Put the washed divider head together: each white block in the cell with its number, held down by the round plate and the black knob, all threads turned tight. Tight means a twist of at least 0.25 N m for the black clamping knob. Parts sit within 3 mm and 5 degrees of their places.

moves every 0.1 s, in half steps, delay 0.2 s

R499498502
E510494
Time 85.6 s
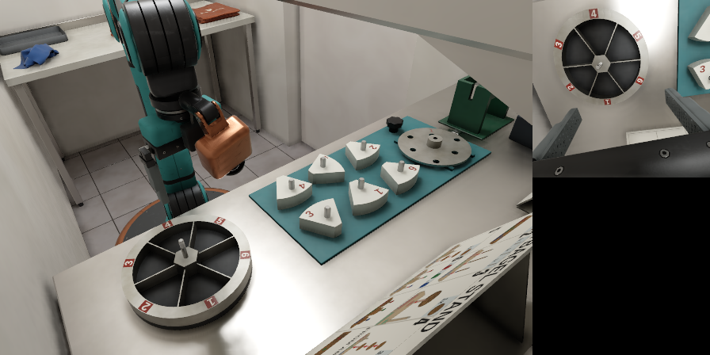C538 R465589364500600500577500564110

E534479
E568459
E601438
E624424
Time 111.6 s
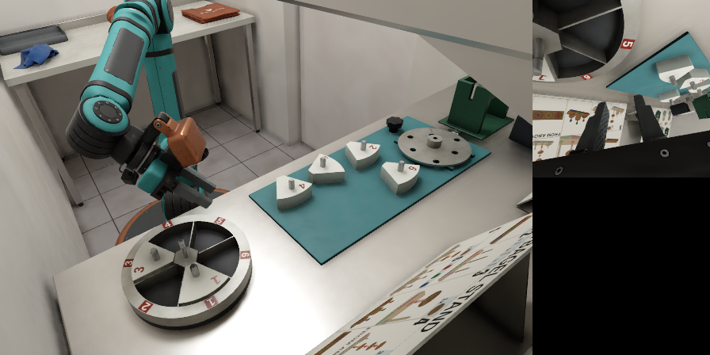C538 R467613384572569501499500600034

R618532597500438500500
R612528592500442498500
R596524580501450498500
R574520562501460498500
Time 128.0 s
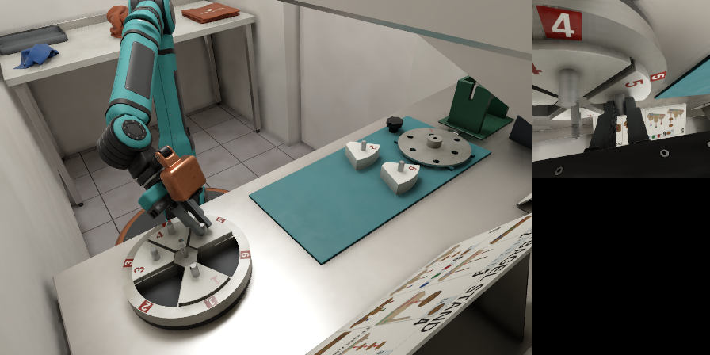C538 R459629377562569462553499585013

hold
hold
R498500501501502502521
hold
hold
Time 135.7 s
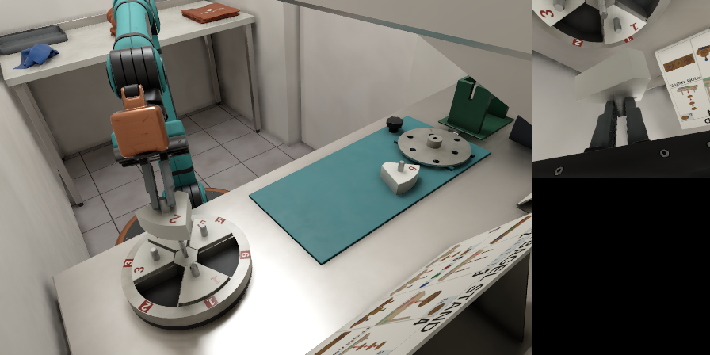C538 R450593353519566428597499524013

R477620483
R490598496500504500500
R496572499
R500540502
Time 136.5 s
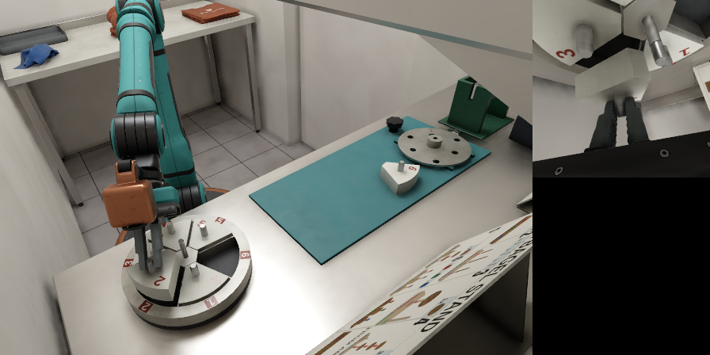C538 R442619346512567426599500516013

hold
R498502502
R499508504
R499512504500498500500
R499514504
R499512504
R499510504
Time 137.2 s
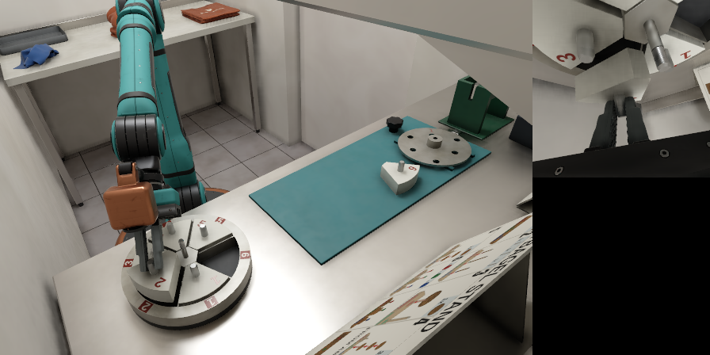C538 R442621346512567426599500516013

R501508504
R499510504
R500514502
R498520502
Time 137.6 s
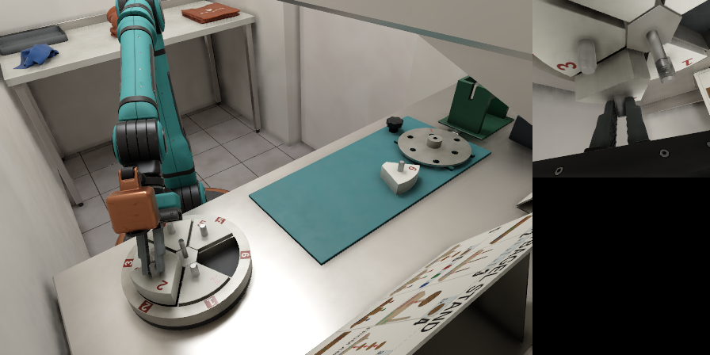C538 R442623346512567427599500516013

R498526502
R498528502
R500524502
R500518502
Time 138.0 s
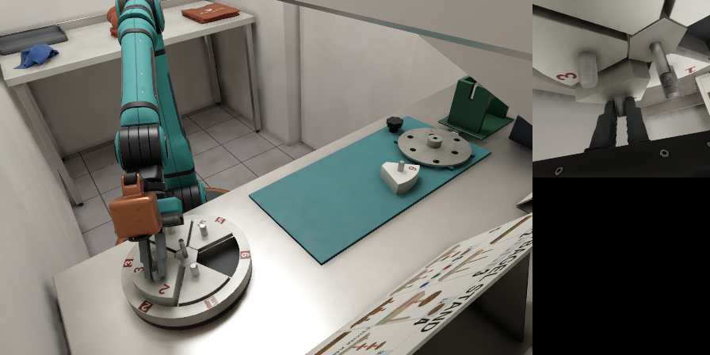C538 R442626346512567426599500516013

R500512502
hold
hold
R498500502500500500521
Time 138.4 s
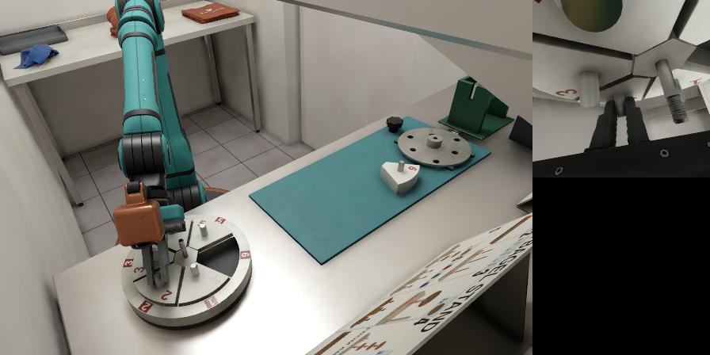C538 R442630346512567426599500516013

hold
hold
hold
R500494500
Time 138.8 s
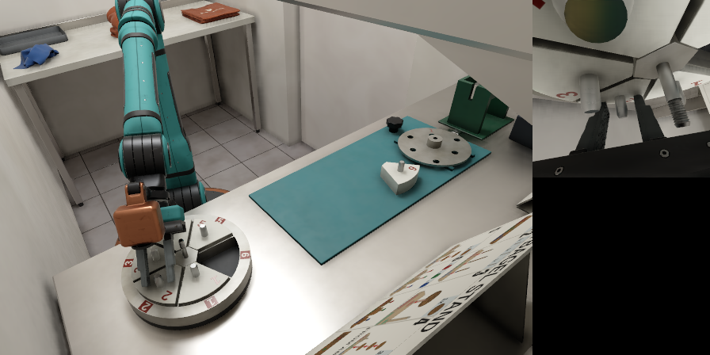C538 R442631346512566426599500516034

R500476500
R500450502
R501412504
R509386510
R536386526500498500500
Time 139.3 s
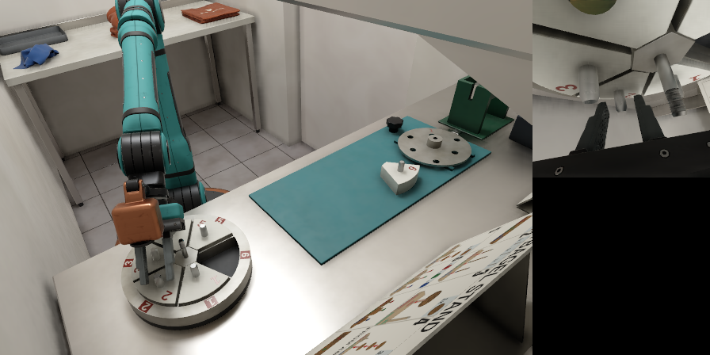C538 R442628346512566426599500516034

R569406548
R600446567500496500500
R616480579498494500500
R625504585
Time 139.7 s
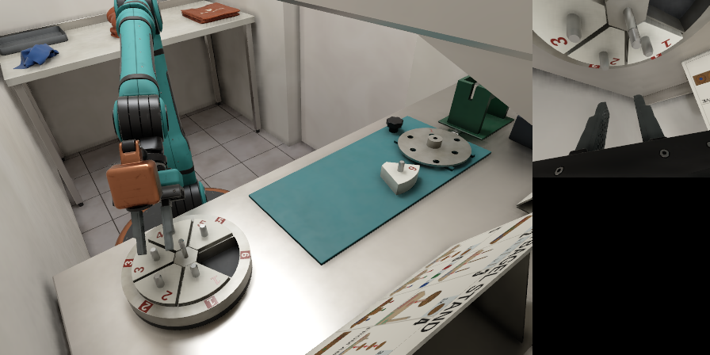C538 R447610350513567426599500517034

R629514586500492500500
R630516588500492498500
R630518587500492498500
R631518588500492498500
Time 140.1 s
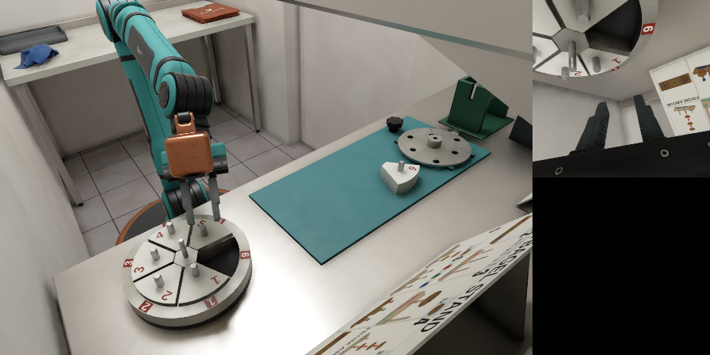C538 R467608363514566426598501519034

R634518590500492498500
R635518592500492498500
R637520592500492498500
R638520592502492499500
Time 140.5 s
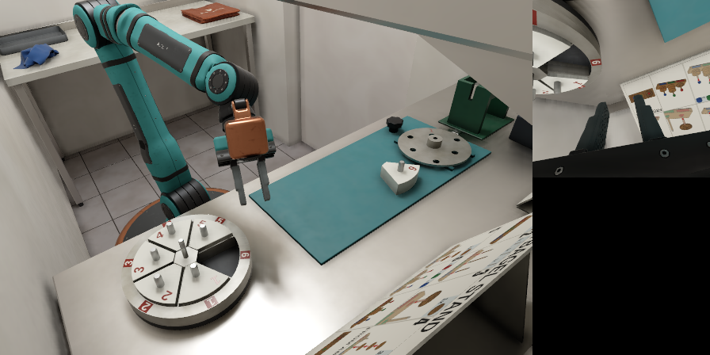C538 R489611377517566427597501523034

R637520593502492500500
R637518592502492501500
R637518592500492500500
R636518591501492498500
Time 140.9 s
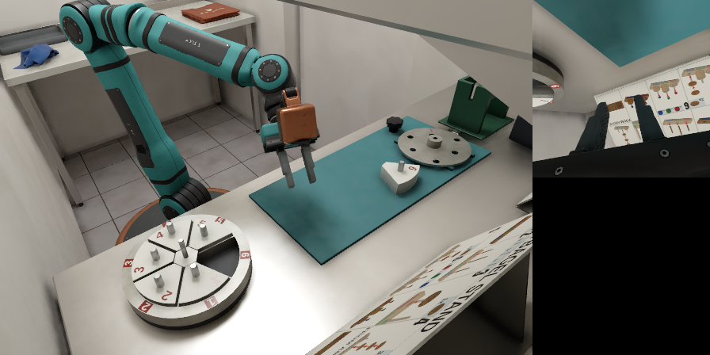C538 R512614392520566427596500527034

R637518593501492498500
R637520592
R637518592500492500500
R633518590
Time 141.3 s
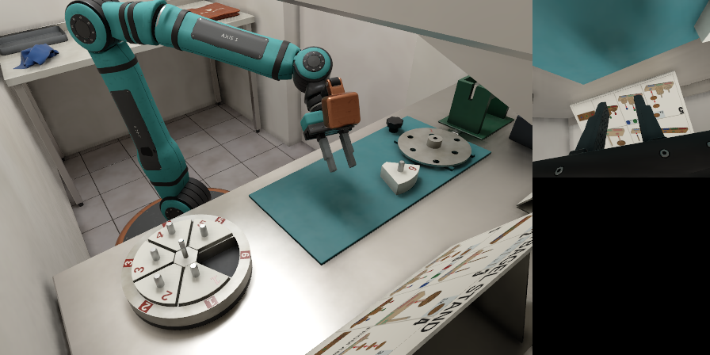C538 R535617407523565428595500530034

R625518586500492500500
R604514572
R579512553503494499500
R548506532
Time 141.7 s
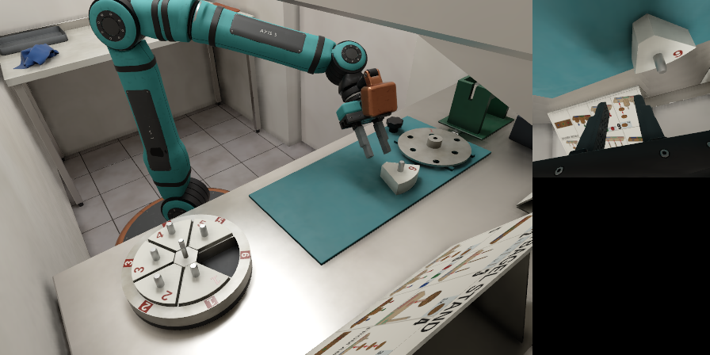C538 R557620422525565428594501534034

hold
hold
hold
hold
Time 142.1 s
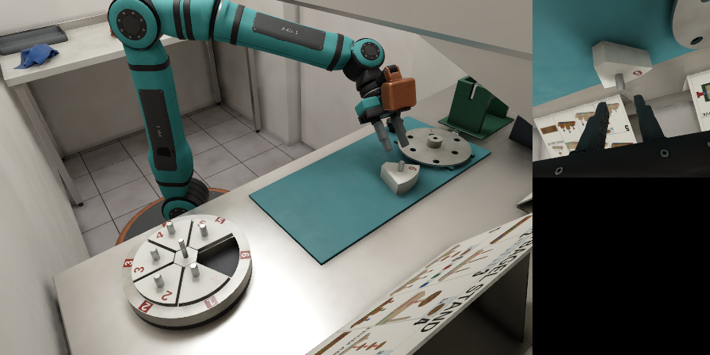C538 R568621429527566429593500536034

hold
hold
R496498499
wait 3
R501510492
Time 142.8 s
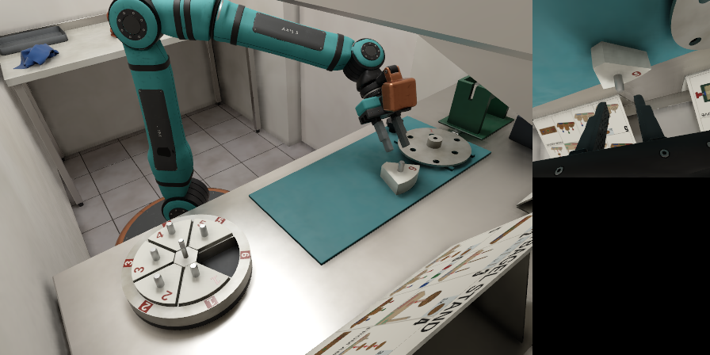C538 R568622429527566430593500536034

R504524484
R507536477
R507538475
R506534479
R505528482
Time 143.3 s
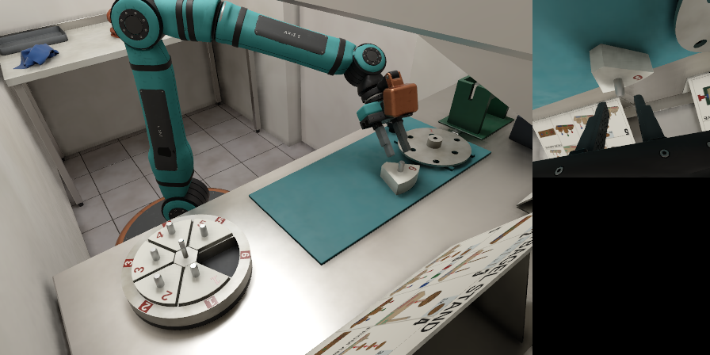C538 R569625427527566430593500536034

R502520488
R501514492498500499466
hold
R498502499
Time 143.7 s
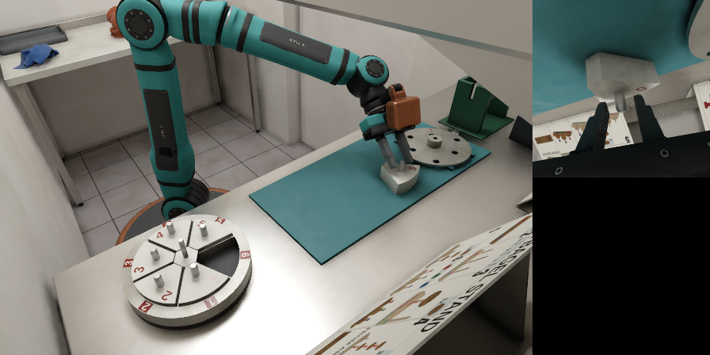C538 R570631424527566430593500536034

hold
R497498501
R494484498
R487466495500498500500
R466442483500494500500
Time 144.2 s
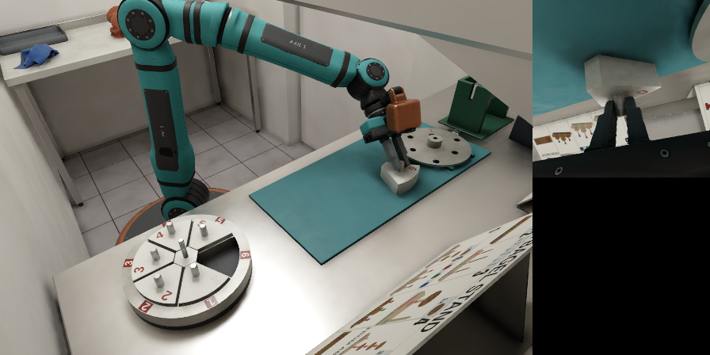C538 R570632423527565429593500536013

R441430469500486500500
R407432448501478498500
R381446432501472498500
R363462421500470500500
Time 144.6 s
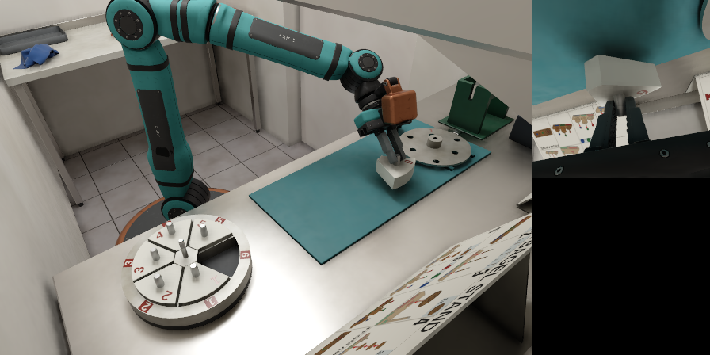C538 R565623420530566431592500540013

R357478419498468499500
R359490421498468499500
R363496424498470499500
R375496430498472499500
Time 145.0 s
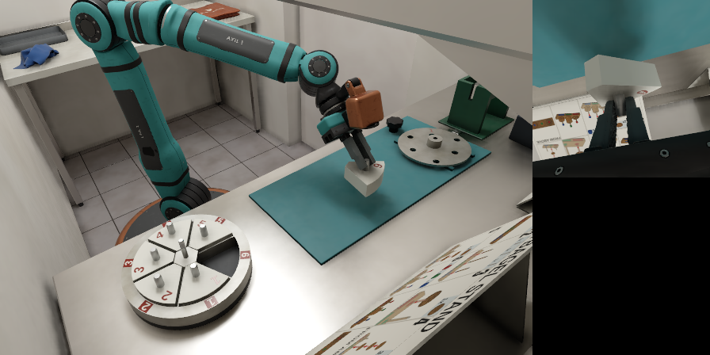C538 R543618407542566438583500556013

R387498436497474500500
R398498441499476502500
R403498446499478501500
R408498448499480501500
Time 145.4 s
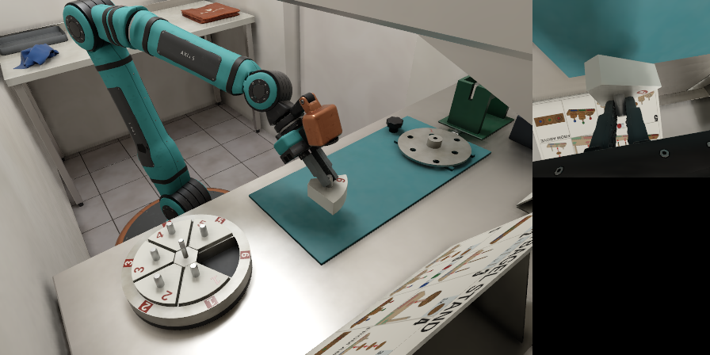C538 R522618395553565446572499569013

R408498449499480501500
R407498446500480500500
R403498446499478498500
R400498444499476498500
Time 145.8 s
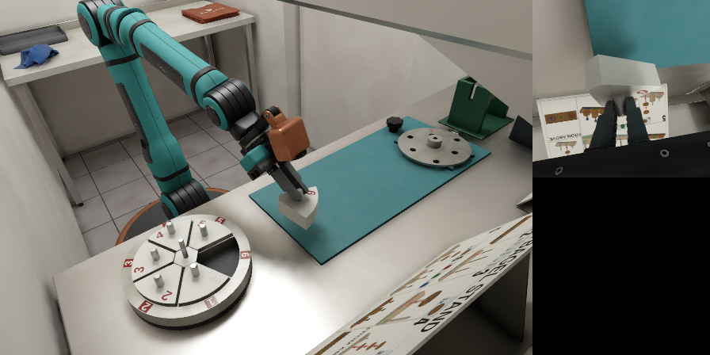C538 R507618386558566453563500578013

R401498444497476500500
R401498444498476501500
R400500443498476501500
R396500441498476501500
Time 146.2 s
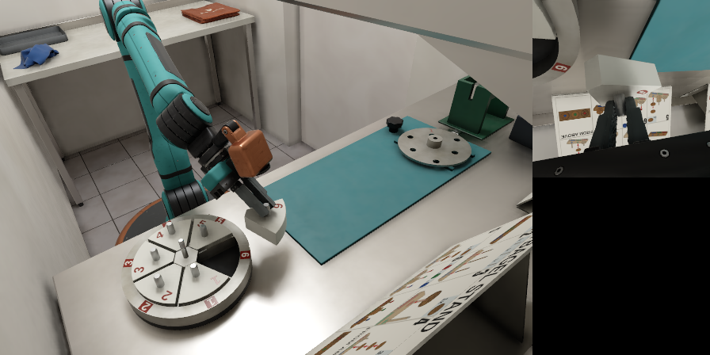C538 R490619376565565461552499586013

R404500445500478500500
R422500456500482500500
R447500471501488502500
hold
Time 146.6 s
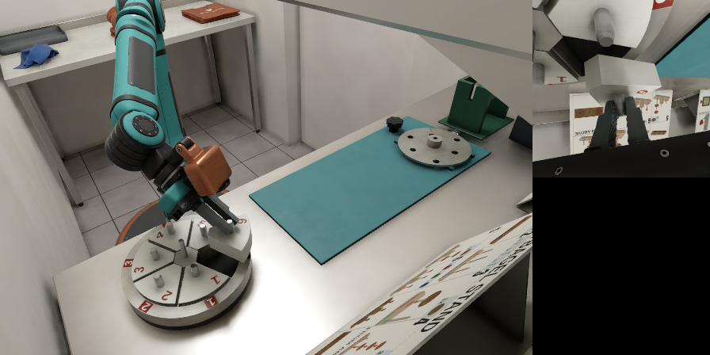C538 R474619367570565470540500592013

R490500496
R498498501500498500500
hold
hold
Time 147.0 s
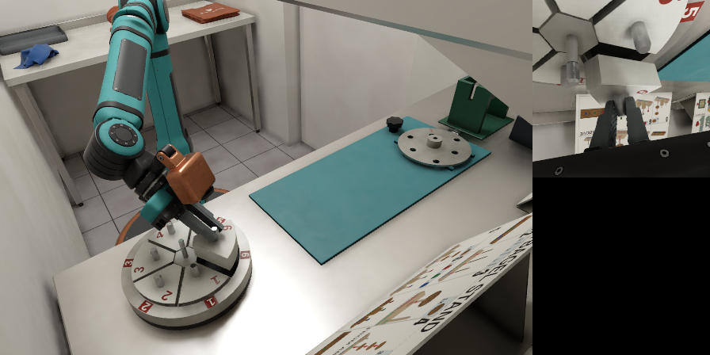C538 R469619364570565472536500593013

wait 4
R500498504
hold
hold
R501496502
hold
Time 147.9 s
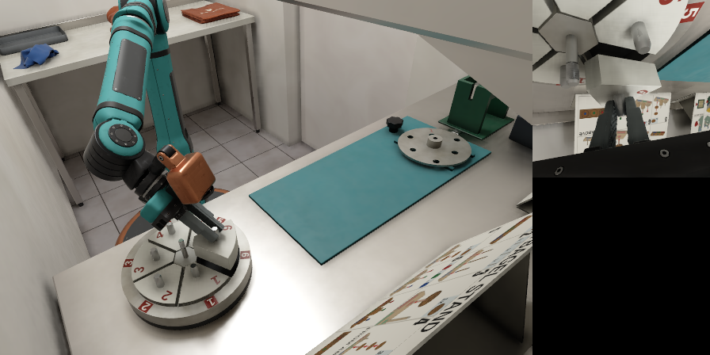C538 R469619364571565473536500593013

hold
R498502501
R498508501
R500512500
R500512500
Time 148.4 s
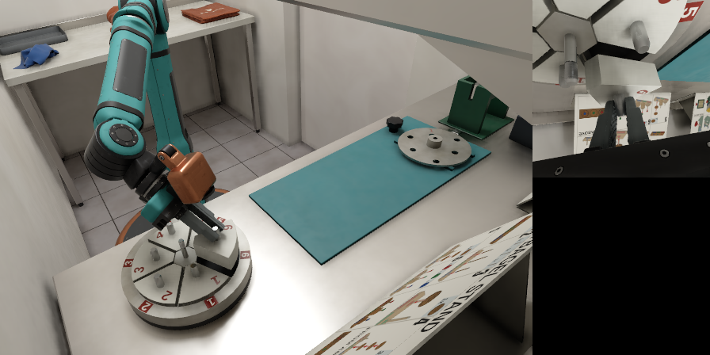C538 R469619364571565473536500593013

R498510501
R494510502
R494510502
R497512503
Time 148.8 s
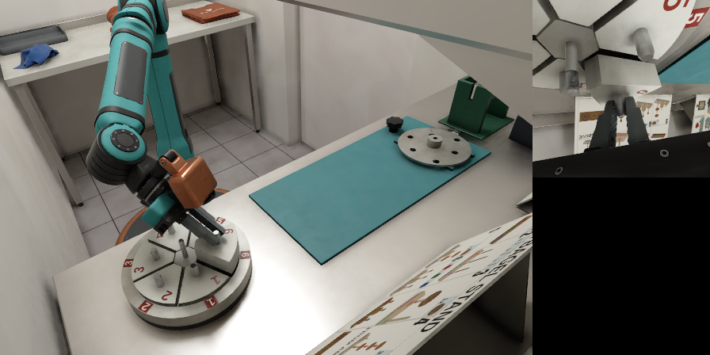C538 R469622364571565473536500593013

R499516503
R499522503
R499526503
R499528503
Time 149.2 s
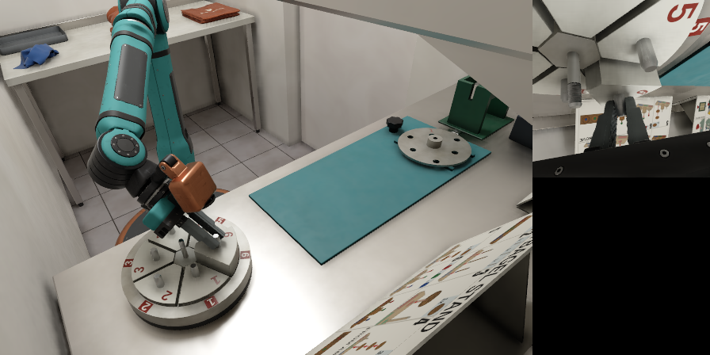C538 R469624364571565473536500593013

R501522502
R501514502
hold
R498502501
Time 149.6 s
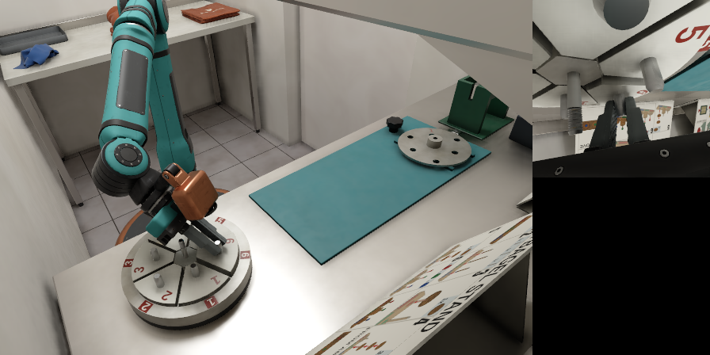C538 R469629364571565473536500593013

hold
hold
hold
R499498503500500500521
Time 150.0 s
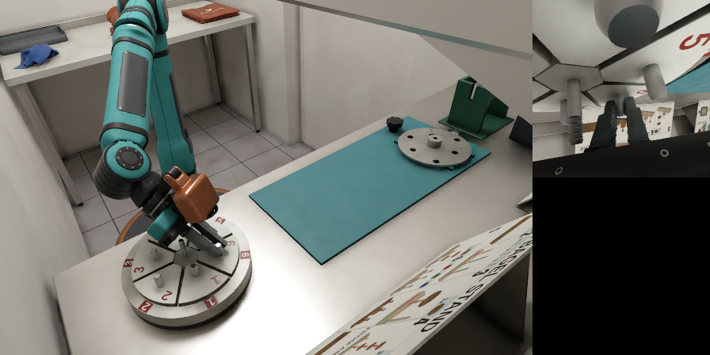C538 R469630364571565473536500593013

hold
hold
hold
R501486502
